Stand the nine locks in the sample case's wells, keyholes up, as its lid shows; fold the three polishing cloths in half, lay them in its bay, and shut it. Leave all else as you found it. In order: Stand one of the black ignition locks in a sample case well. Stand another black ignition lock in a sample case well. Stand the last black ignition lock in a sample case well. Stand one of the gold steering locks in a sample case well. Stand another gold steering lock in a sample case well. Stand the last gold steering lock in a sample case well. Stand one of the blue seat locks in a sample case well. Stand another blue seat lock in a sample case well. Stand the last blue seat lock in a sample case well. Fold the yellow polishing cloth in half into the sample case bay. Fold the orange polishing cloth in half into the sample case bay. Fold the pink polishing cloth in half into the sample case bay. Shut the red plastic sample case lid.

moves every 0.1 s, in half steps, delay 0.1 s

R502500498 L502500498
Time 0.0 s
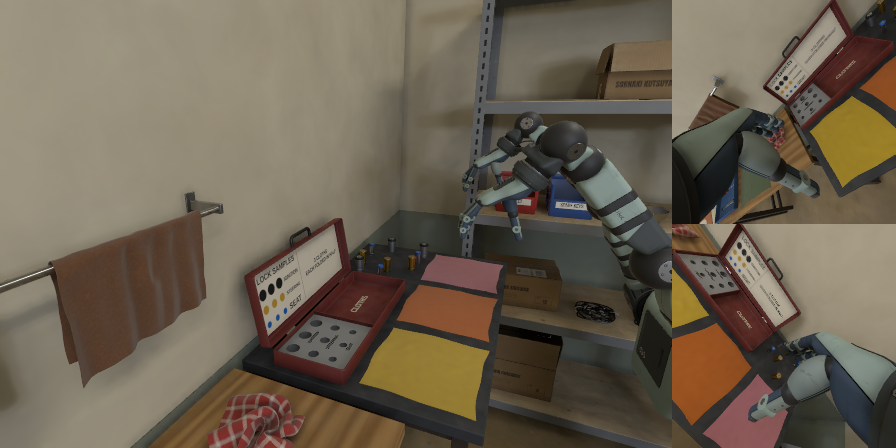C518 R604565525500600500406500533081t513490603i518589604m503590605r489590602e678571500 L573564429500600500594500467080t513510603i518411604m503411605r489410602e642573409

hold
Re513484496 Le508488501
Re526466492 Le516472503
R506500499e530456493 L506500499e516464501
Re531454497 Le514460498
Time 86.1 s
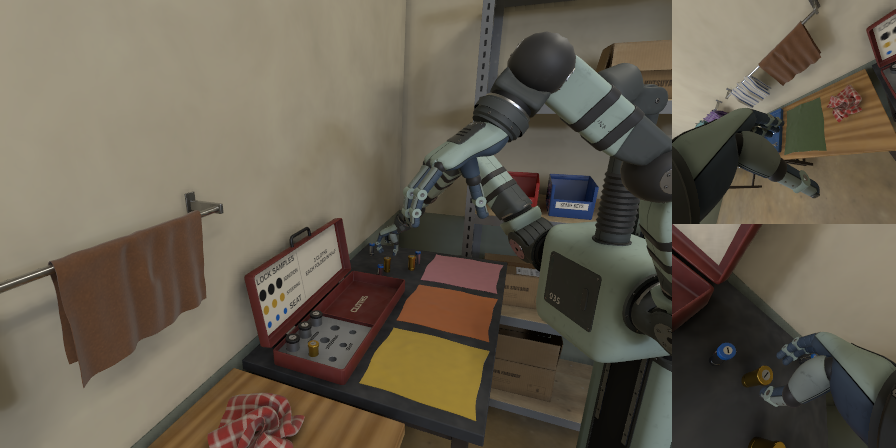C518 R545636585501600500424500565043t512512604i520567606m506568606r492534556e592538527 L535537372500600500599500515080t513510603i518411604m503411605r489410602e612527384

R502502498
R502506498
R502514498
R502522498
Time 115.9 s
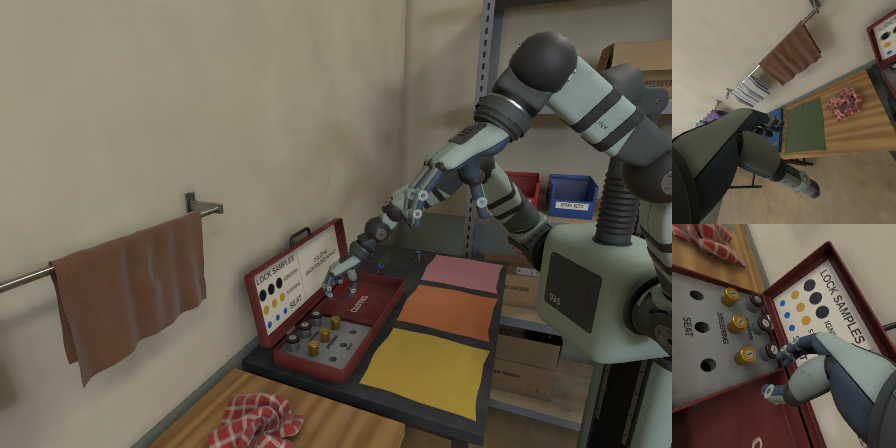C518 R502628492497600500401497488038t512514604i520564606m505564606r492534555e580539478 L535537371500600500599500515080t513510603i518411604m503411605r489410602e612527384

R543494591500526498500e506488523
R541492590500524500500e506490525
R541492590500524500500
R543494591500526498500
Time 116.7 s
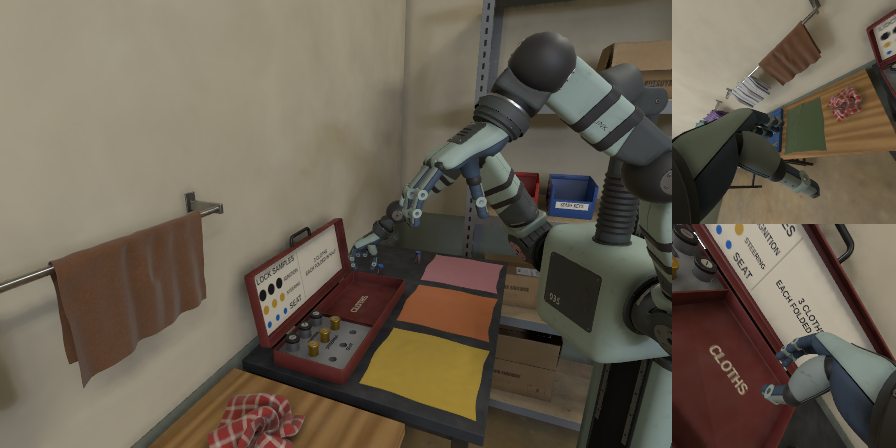C518 R520625533499600500404499527038t512514604i520564606m505564606r492534555e585533492 L535537372500600500599500515080t513510603i518411604m503411605r489410602e612527384

R541492590500524498500
R541492592500526498500
R537494594500526500500
R530496595500526500500
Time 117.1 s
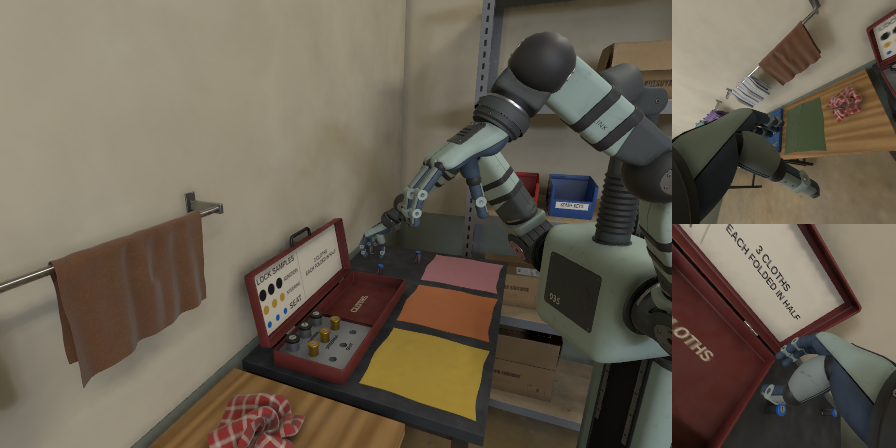C518 R529624554500600500411500545038t512514604i520564606m505564606r492534555e587532502 L535537372500600500599500515080t513510603i518411604m503411605r489410602e612527384

R522500595502520500500
R516502598502514500500
R509502599500514500500
R505502600500514500500
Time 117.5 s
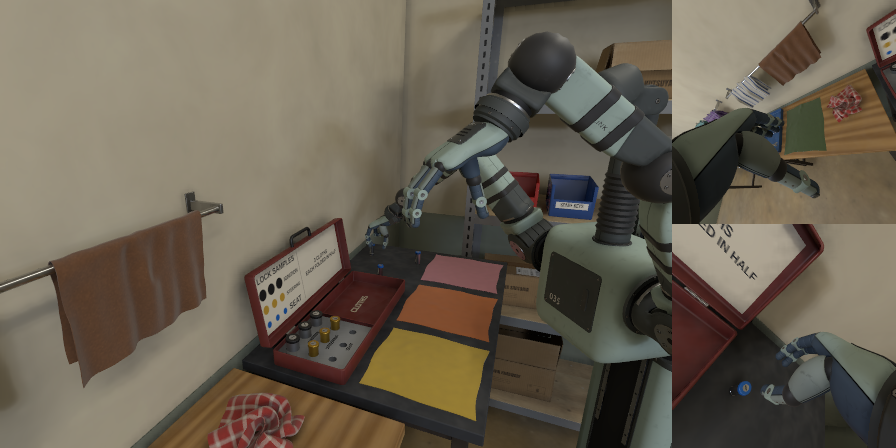C518 R534624575500600500419500558038t512514604i520564606m505564606r492534555e587536514 L535537372500600500599500515080t513510603i518411604m503411605r489410602e612527384

R501504598502512500500
R501504598502512500500
R501504598502514500500
R502504596500514500500
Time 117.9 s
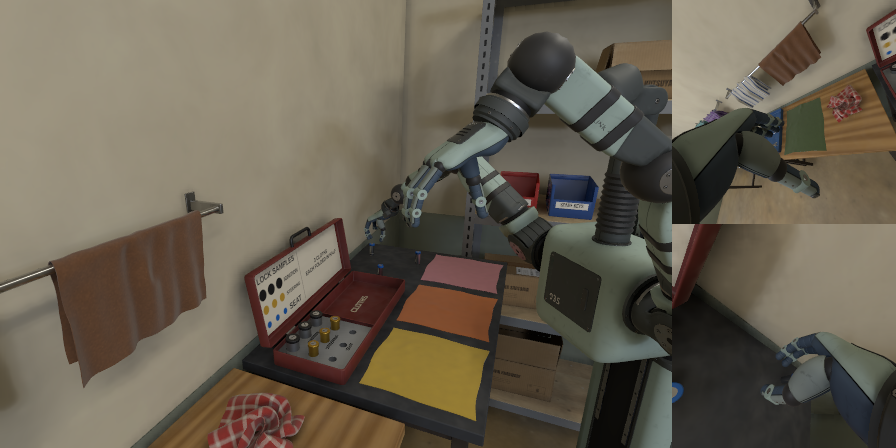C518 R535626598501600500425501566038t512514604i520564606m505564606r492534555e586544529 L535537372500600500599500515080t513510603i518411604m503411605r489410602e612527384

R503504590500512502500
R502506580502512502500
R502516561502508500500
R500526545502506500500
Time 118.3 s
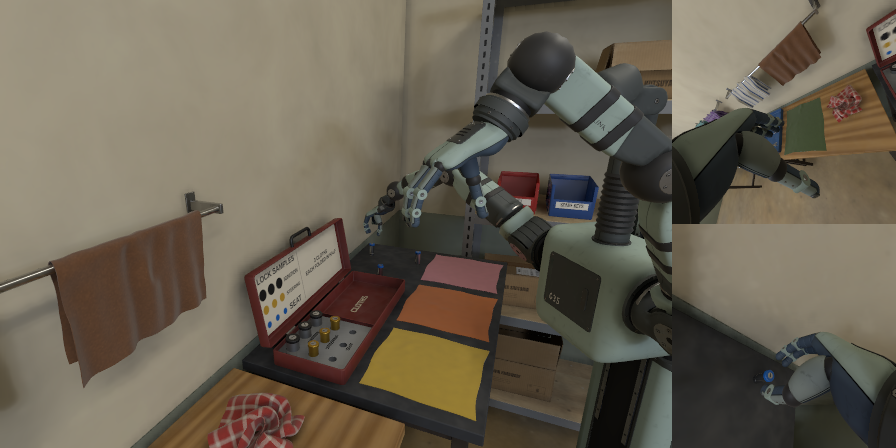C518 R535628618501600499432501573038t512514604i520564606m505564606r492534555e588556543 L535537372500600500599500515080t513510603i518411604m503411605r489410602e612527384

R502532525
R503532509
R502524500
R502514498
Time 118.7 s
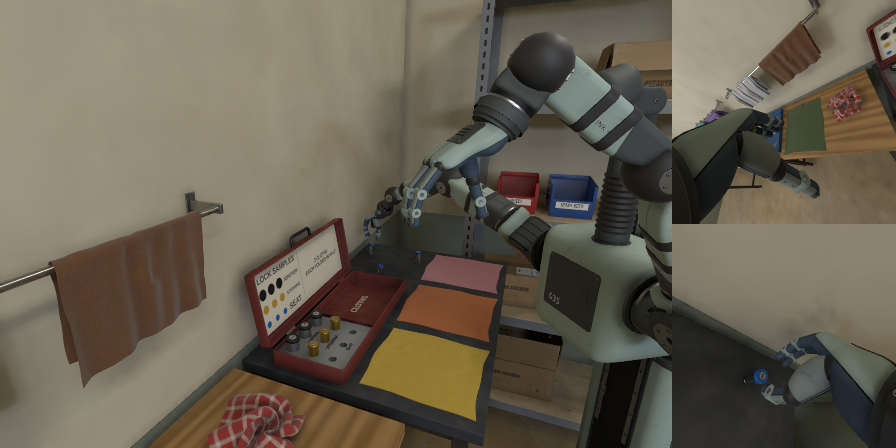C518 R535635625501600500434501575038t512514604i520564606m505564606r492534555e588565549 L534537372500600500599500515080t513510603i518411604m503411605r489410602e612527384

R502506498
hold
hold
hold
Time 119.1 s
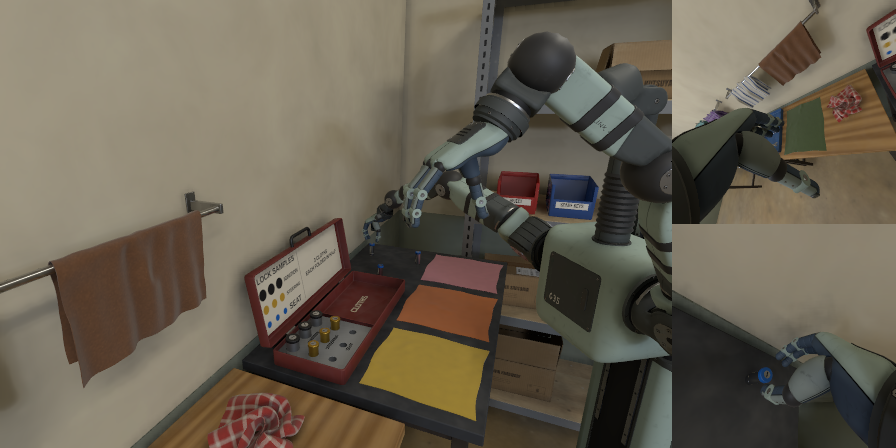C518 R535637625501600500434500575038t512514604i520564606m505564606r492534555e588567549 L535537372500600500599500515080t513510603i518411604m503411605r489410602e612527384

hold
R503496496
R503496494
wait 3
R502500498
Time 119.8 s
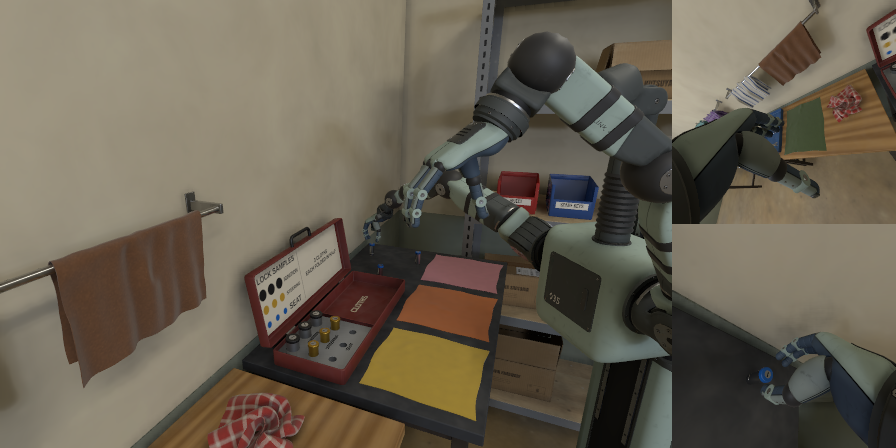C518 R535637625501600500434500575038t512514604i520564606m505564606r492534555e588566549 L535537372500600500599500515080t513510603i518411604m503411605r489410602e612527384

R502506498
R502514498
R502520498
R502522498
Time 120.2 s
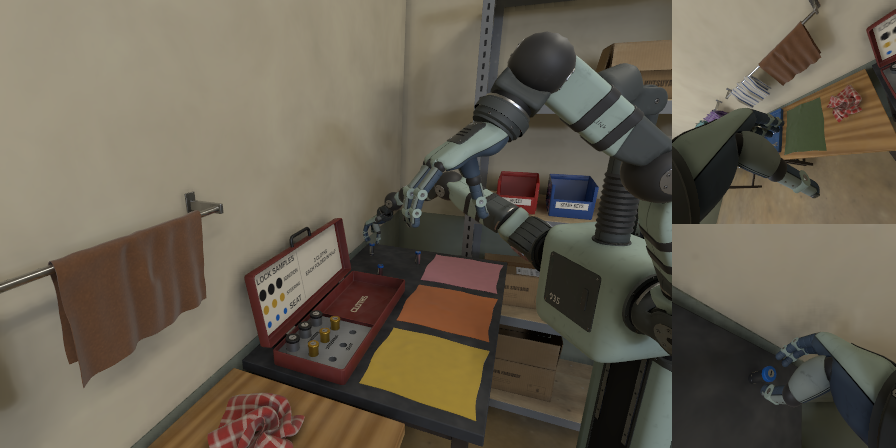C518 R535640625501600500434500575038t512514604i520564606m505564606r492534555e588567549 L535537372500600500599500515080t513510603i518411604m503411605r489410602e612527384

R503520496
R503514496
R502508498
R502502498
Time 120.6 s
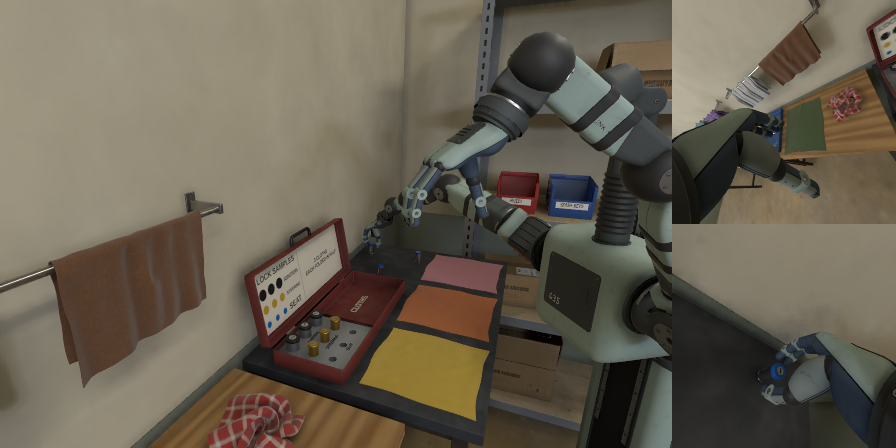C518 R535644625501600500434500575038t512514604i520564606m505564606r492534555e587570550 L535537372500600500599500515080t513510603i518411604m503411605r489410602e612527384

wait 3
Rt500503500i500496500m500496500
Rt500505500i500494500m500494500
hold
Rt500504500i500494500m500494500
